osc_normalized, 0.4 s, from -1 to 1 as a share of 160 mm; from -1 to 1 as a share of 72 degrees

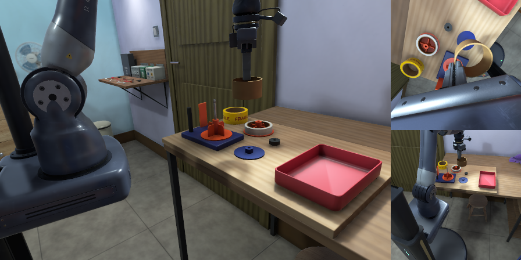R 532 -37 1035, 0 1 -100, -58 -81 0, 4. Base. Camera 118 -603 1134, 37 86 -34, 90 -42 -8

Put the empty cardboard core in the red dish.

[0.153, -0.551, -0.052, 0.000, -0.001, -0.055, 0.91, 0.000, 0.000, 0.000]
